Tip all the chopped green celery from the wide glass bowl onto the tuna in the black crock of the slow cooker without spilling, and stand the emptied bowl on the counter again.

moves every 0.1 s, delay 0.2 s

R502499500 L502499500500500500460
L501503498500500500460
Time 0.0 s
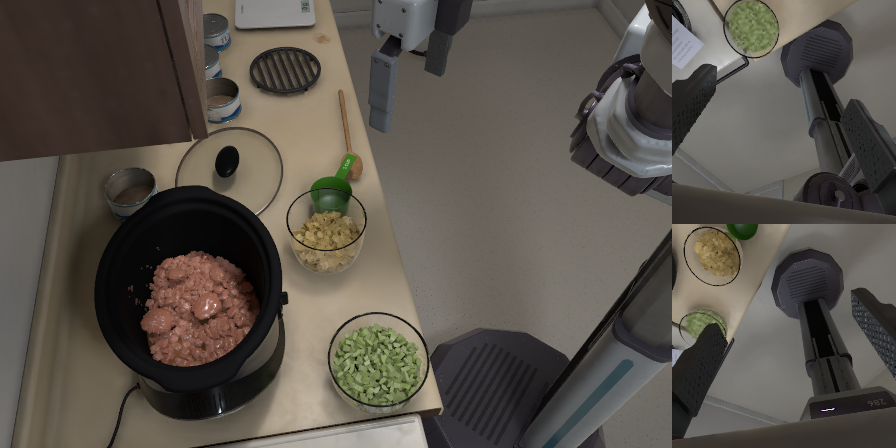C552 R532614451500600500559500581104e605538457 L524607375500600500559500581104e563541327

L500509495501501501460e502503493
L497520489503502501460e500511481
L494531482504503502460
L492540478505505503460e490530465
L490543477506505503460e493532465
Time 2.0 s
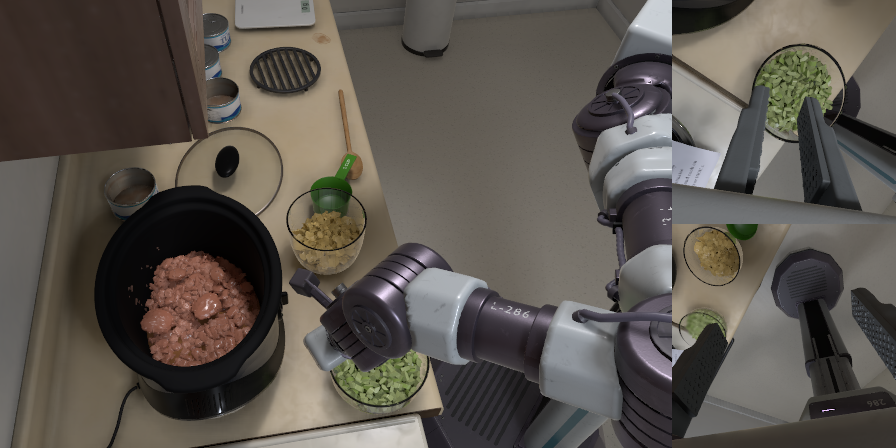C552 R532614451500600500559500581104e605538458 L505689341491589544586484549024e562594287

L495546496512510506500
L496540500512510507500
L498533503510509506500
L500522504507507505500
L501513504505505503500
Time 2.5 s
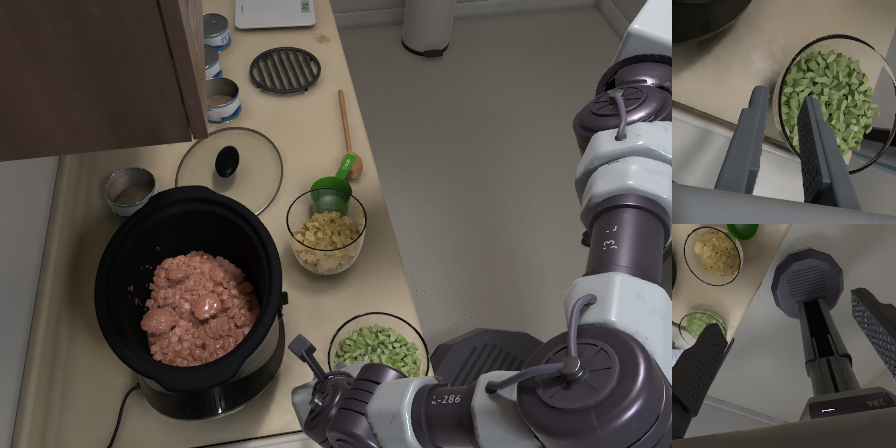C552 R532614451500600500559500581104e605538458 L502712341493577563594485529024e551607288

L501505503503502502500
L502501501
hold
hold
hold
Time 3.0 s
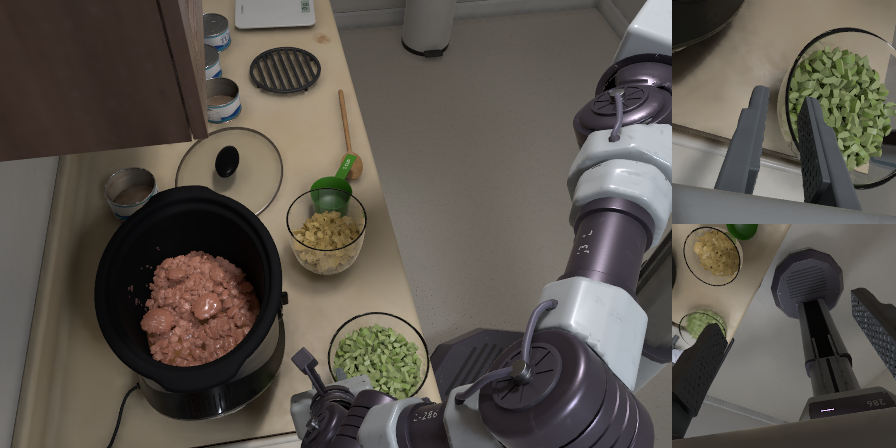C552 R532614451500600500559500581104e605538458 L502715342494574567596486524024e548610289

hold
hold
L502499501
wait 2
L502499501
L502502507
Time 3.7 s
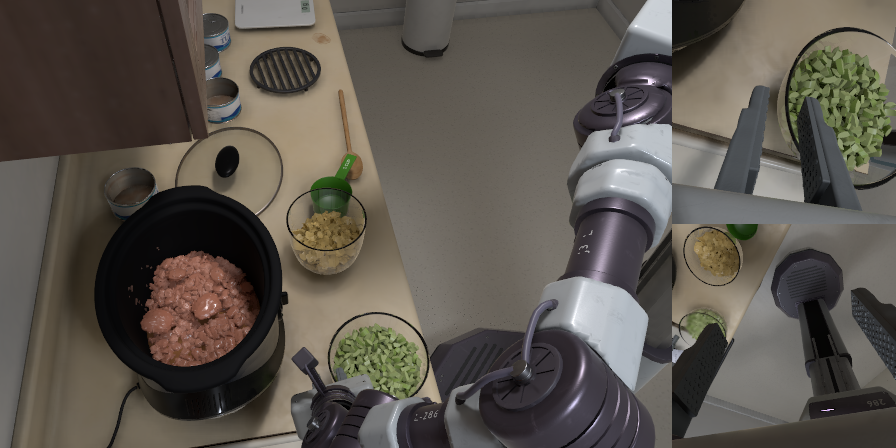C552 R532614451500600500559500581104e605538458 L502716342494574567596486524024e548610289

L502506513
L502513518
L502517518
L502518515
L502516510
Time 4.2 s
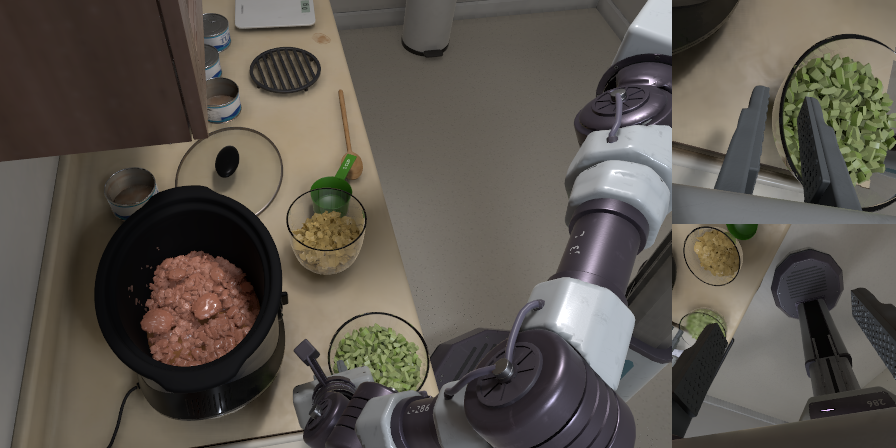C552 R532614451500600500559500581104e605538458 L502721348494574567596486524024e544613291

L503512506
R503499500 L502507503
L502502501
hold
hold
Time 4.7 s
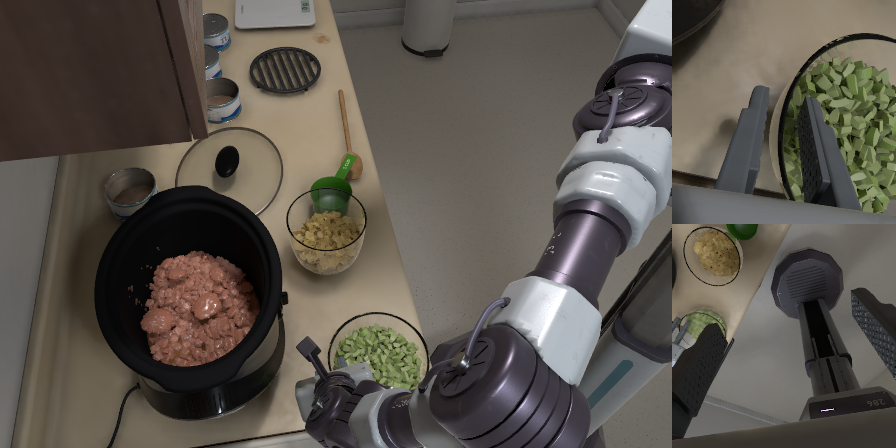C552 R532614451500600500559500581104e605538458 L503727351494574567596486524024e540617294

hold
L501499501500500500476
hold
hold
hold
hold
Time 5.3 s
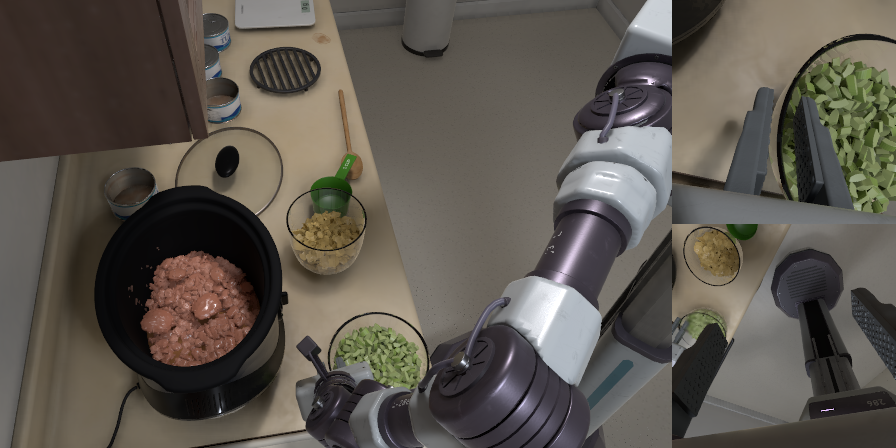C552 R532614451500600500559500581104e605538458 L503727352494574567596486524010e540617294

hold
hold
hold
hold
hold
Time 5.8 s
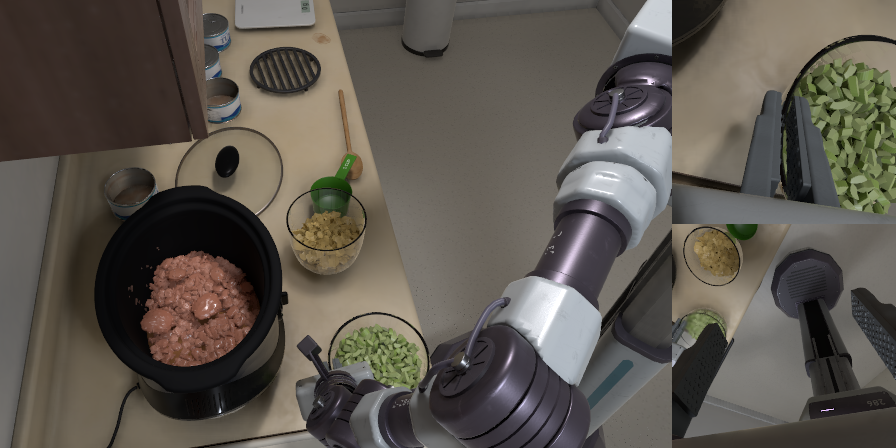C552 R532614451500600500559500581104e605538458 L503727352493574567596487524007e540617294

hold
L503498499
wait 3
L502493501
L502485501
L502472501501500498500
L503459500501500497500e523486488
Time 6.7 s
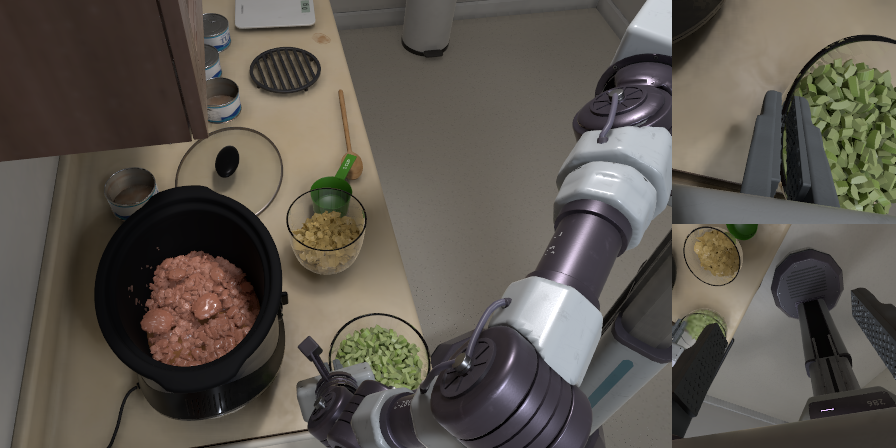C552 R532614451500600500559500581104e605538458 L503725351493574567596488524007e541615293

L503449499502498495500e528483487
L502444498503494495500
L501443496503492495500
L498443495502491496500
L496445494502490497500
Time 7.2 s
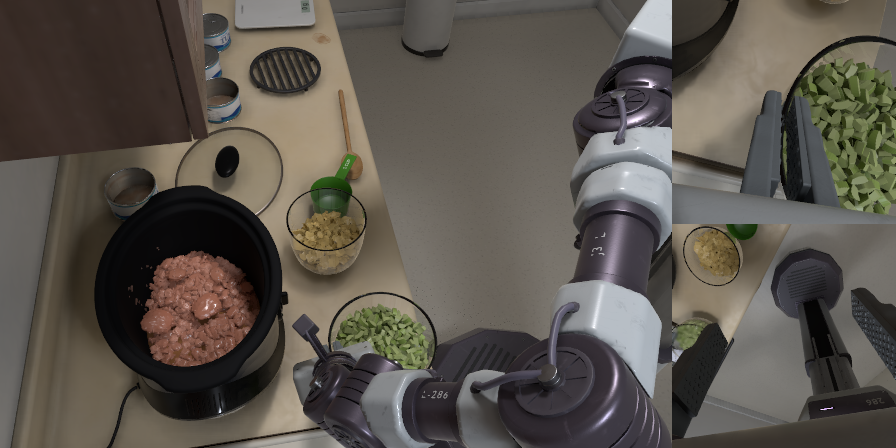C552 R532614451500600500559500581104e606539457 L503700350492573568593482531007e557605286

L493445493502488498500
L488446491501487499500
L482448489501486500500
L473454488500486500500e507494499
L464461486499485501500
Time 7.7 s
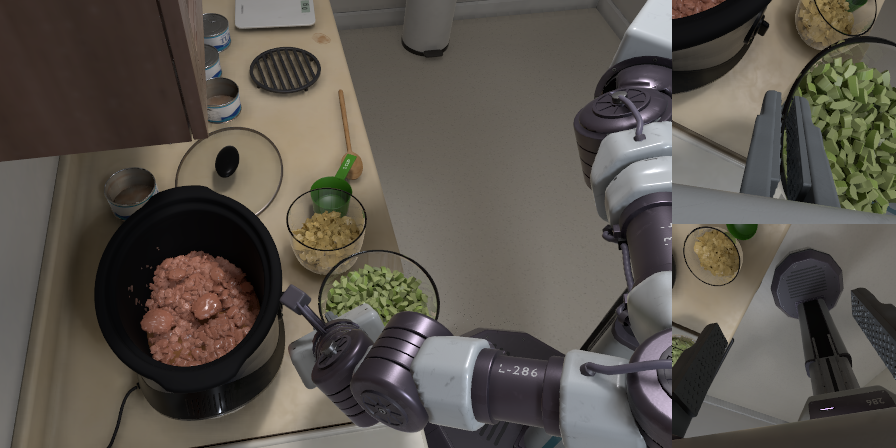C552 R532614451500600500559500581104e605539457 L497673345478573565584481550007e571595284

L456469486496486503500
L451475486494487505500
L448480487494489506500
L448484488494490506500
L448488489494491506500
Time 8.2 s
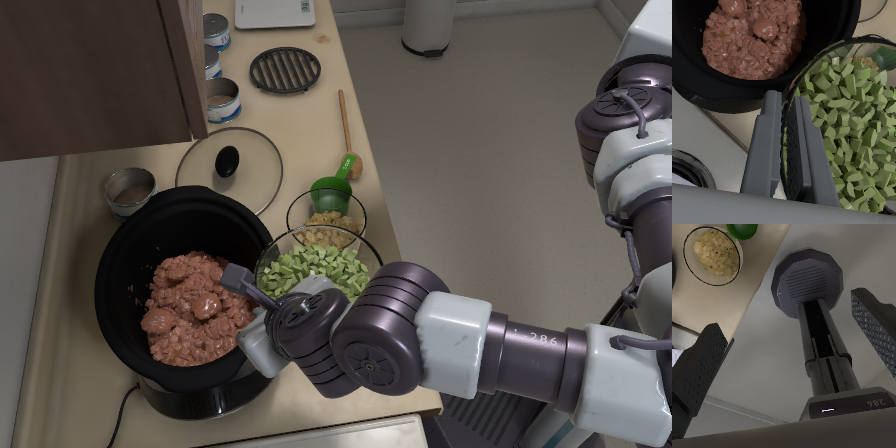C552 R532615451500600500559500581104e605538458 L475659338460576552572491569007e564593286

L448490489495492507500
L447492489495492507500
L446493490495493507500
L446495491495493507500
L446496491495494507500
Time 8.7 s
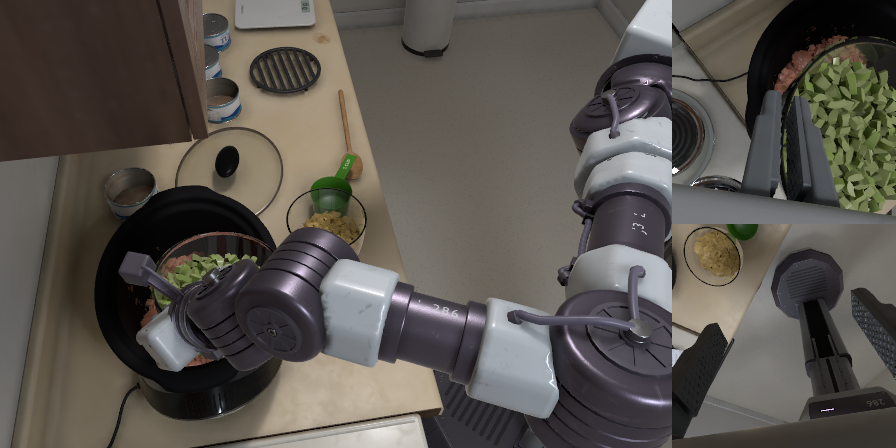C552 R532614451500600500559500581104e606538458 L446655332444575536561508579007e546598292

L450496491496494506500
L458498492497495505500e454556533
L472502496499496503500e465537530
L483499500499498502500e477517523
L496497500e489508513
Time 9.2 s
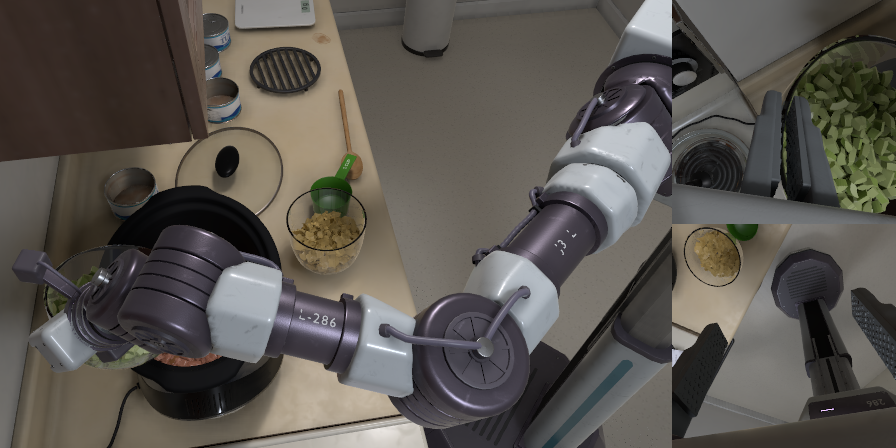C552 R531615451500600500559500581104e606538458 L418655327433570523551522583007e525619306

L503496501
L505496501
hold
L504498501502500500500
hold
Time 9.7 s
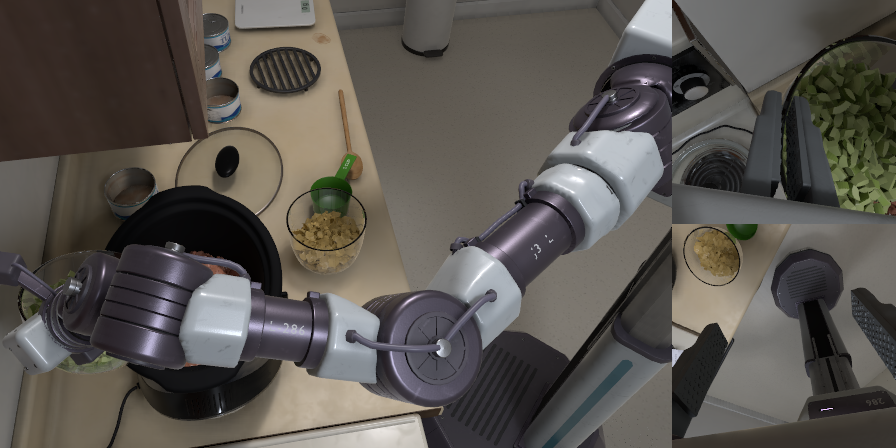C552 R532614451500600500559500581104e606538458 L416654327432570521550523583007e522620309

hold
hold
L505496501
L505495502500500501500
L503493505497502503500
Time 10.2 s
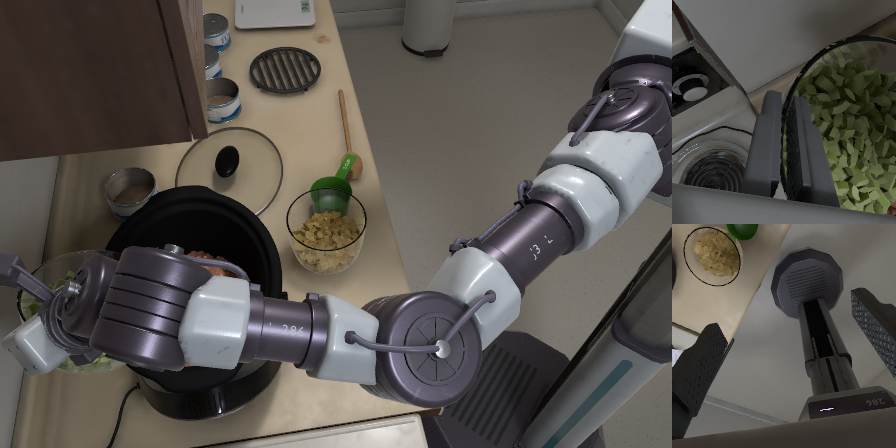C552 R532614451500600500559500581104e606538458 L415655327432570522550523584007e522620308

L502489508493503506500
L502485512489505509500
L504484514487506511500
L506485516487506511500
L507486517487506511500
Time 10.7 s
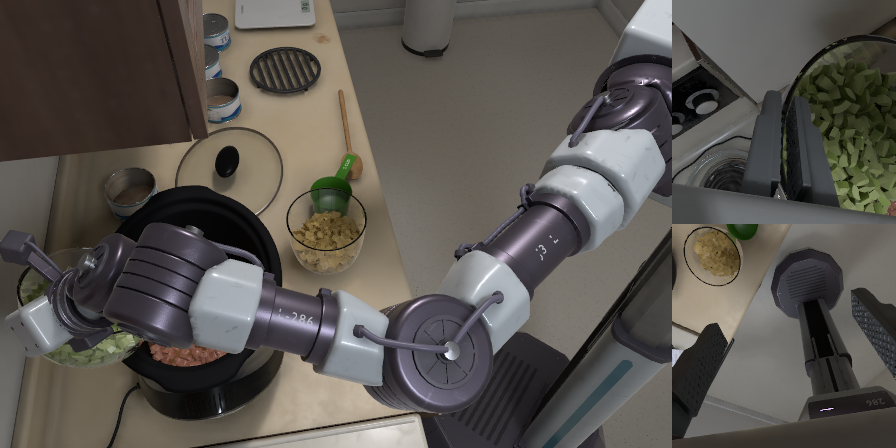C552 R532615451500600500559500581104e606538458 L414651331425565516551540576007e526618304

L508486519487506512500
L509487518487506513500
L509489518488506513500
L510490517488505513500
L511492516487505513500
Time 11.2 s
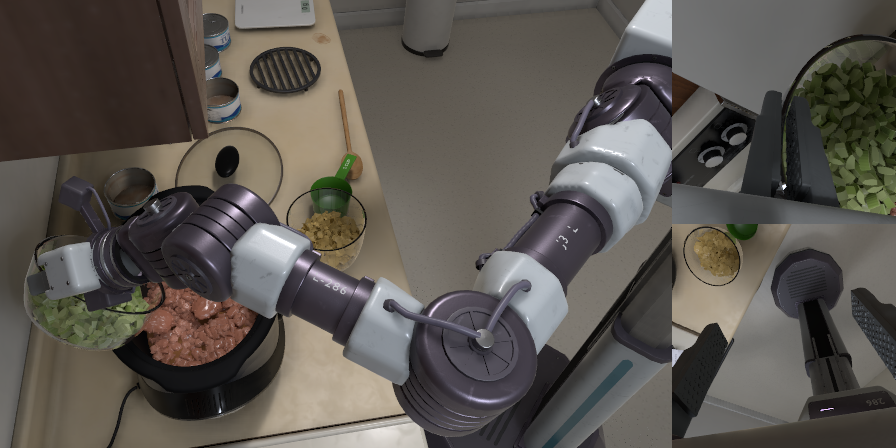C552 R532614451500600500559500581104e606538458 L417645341412547509544571555007e532609299

L511493516488505514500
L511493516488505514500
L512493515489504513500
L512492514490504513500
L512493514491504513500
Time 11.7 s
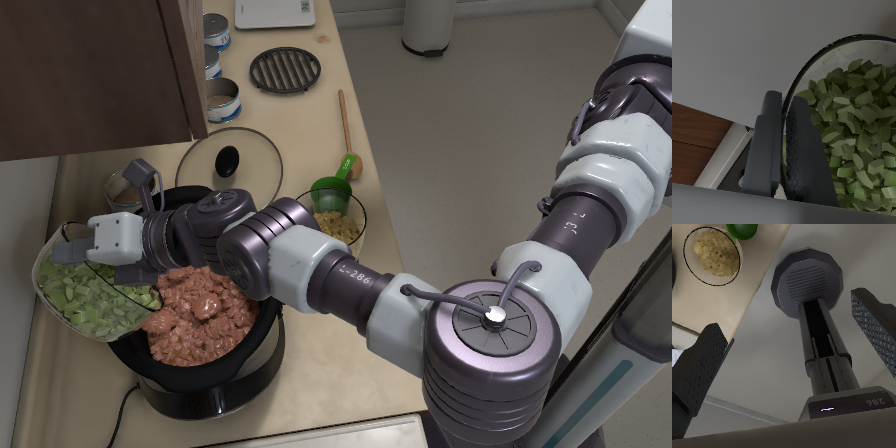C552 R532614451500600500559500581104e606538458 L421643349404528508529589536007e535605298

L512493513491503512500
L513493513492503512500
L513493513492504512500
L514493513492504512500
L515491514493504513500
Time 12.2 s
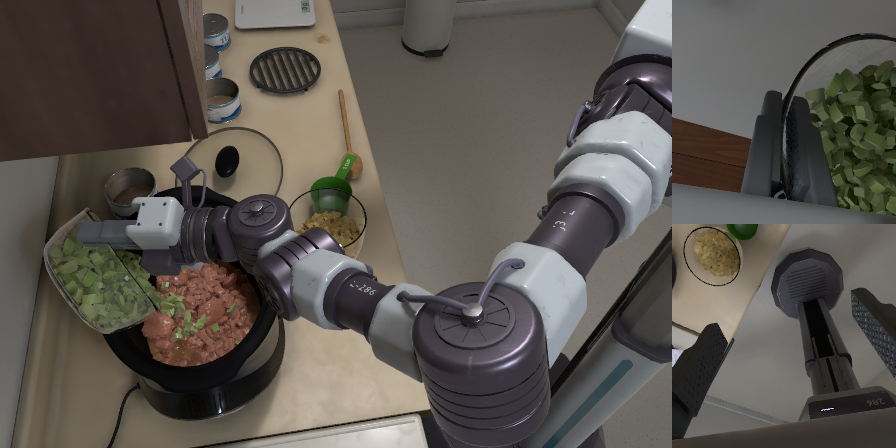C552 R532614451500600500559500581104e606538458 L427641356401508512509598517007e533609299

L516492514493504513500
L517493513493504513500
L517494513493504513500
L518495513493504513500
L518495513493504513500
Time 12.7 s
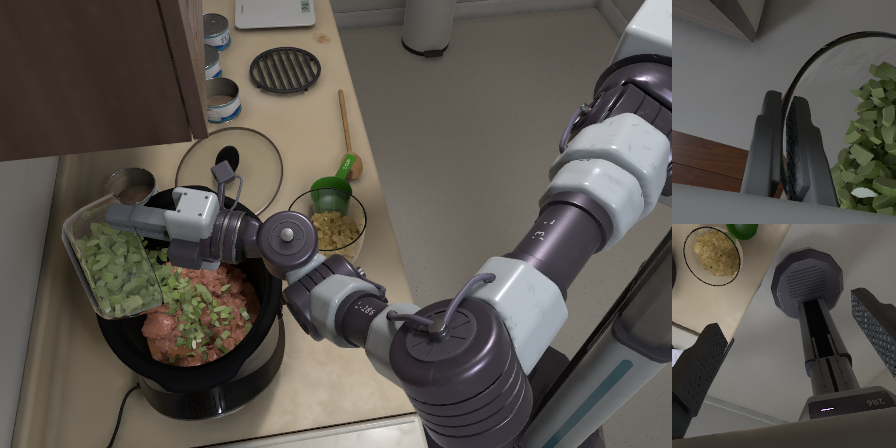C552 R532614451500600500559500581104e606538458 L433639362402491518492600505007e531619300

L519495512493504513500
L519496511493505514500
L519497510494504514500
L519497509494504513500
L517498508495503511500
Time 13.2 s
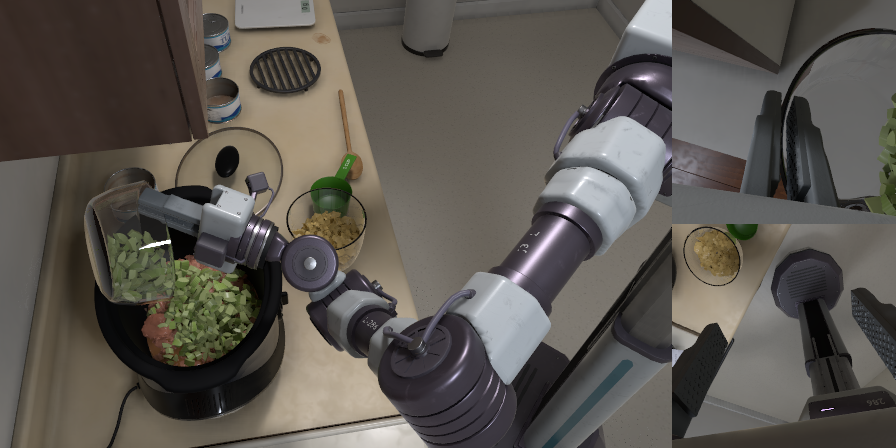C552 R532614451500600500559500581104e606538458 L443639369409470529467594494007e530629302

L514499507496503509500
L509499505497502507500
L506498503
L504498501499500503500
L503497501
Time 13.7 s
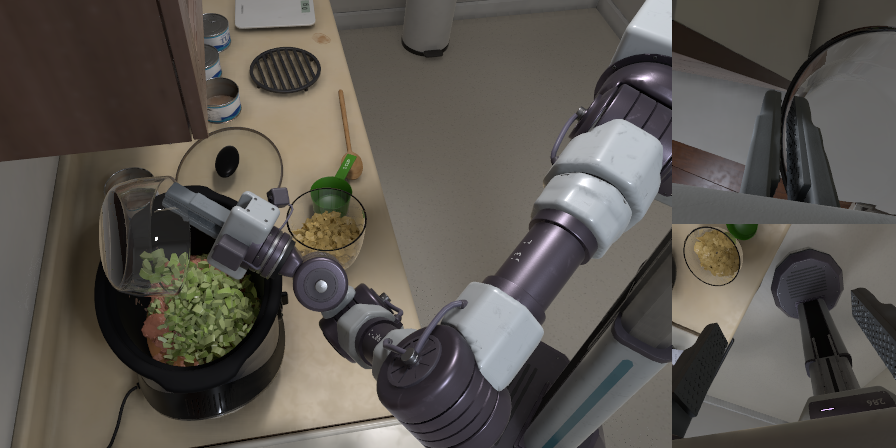C552 R532614451500600500559500581104e606538457 L448639371415461535455589490007e531634303

L502497501499500502500
hold
hold
hold
hold
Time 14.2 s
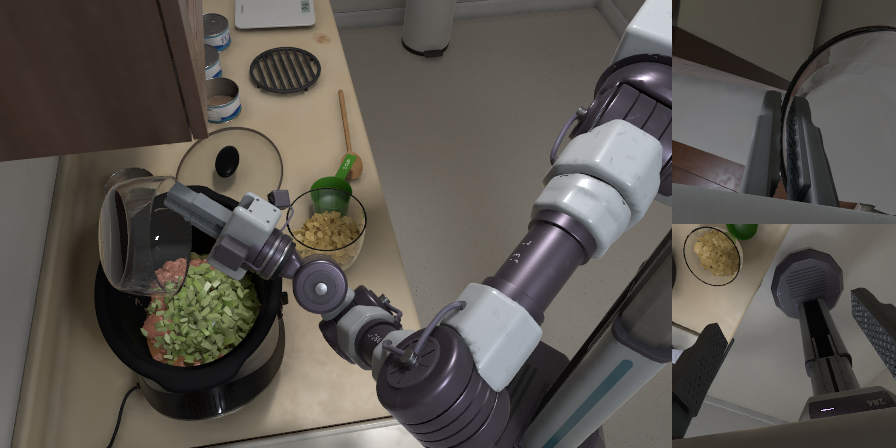C552 R532614451500600500559500581104e606538457 L448639372415460535454588489007e531634303

L501496499500501498500
L500494498502501493500
L500491497504501488500
L502490496505501485500
L506490495505501483500
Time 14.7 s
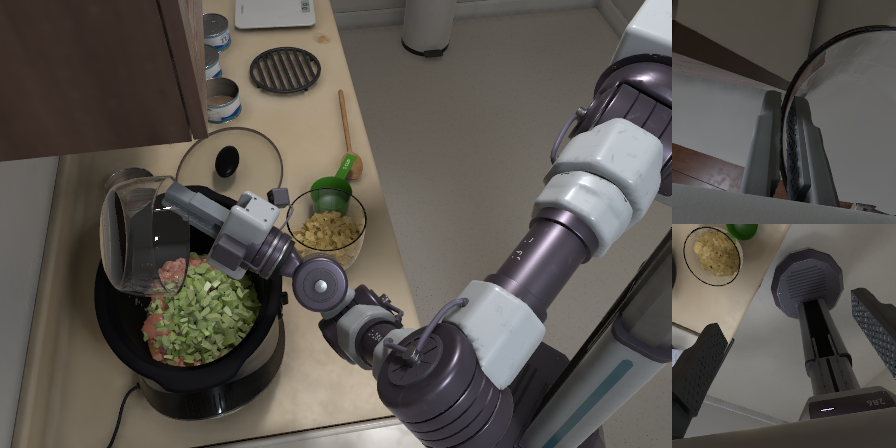C552 R532615451500600500559500581104e606538457 L447638371412467535462592492007e531627301

L509492494505502483500
L512493494505502483500
L515494493505501483500
L518495493505501482500e518437504
L520496493505502482500e520436511
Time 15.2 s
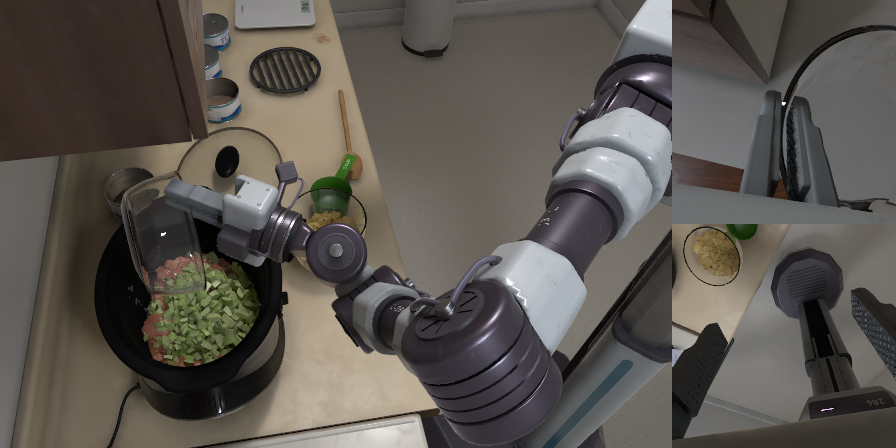C552 R532614451500600500559500581104e606538457 L451635368407494536494600502007e535597299

L522498492506502482500
L524501492506501482500
L525504492505501482500
L525506492505501482500
L525508492506501482500
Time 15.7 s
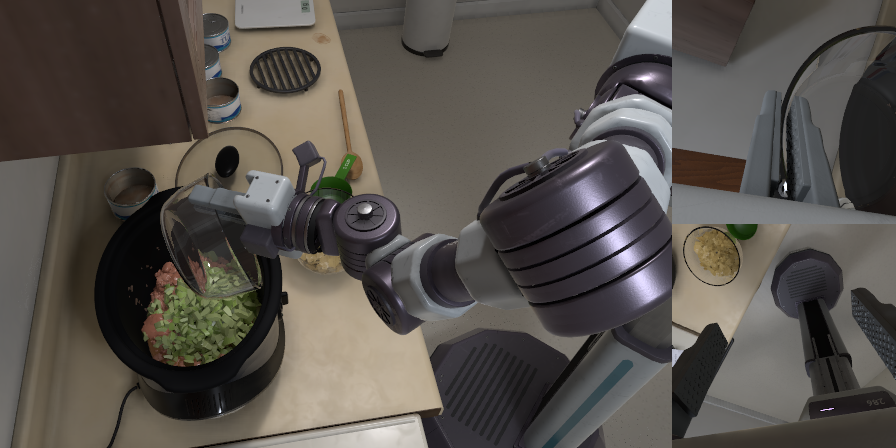C552 R532614451500600500559500581104e606538457 L461636363411522539528595512007e546566308

L525510493506501482500
L526512493505502481500
L526514493505502481500e514486507
L525517493506501481500e517497493
L524519494506501482500e511502491
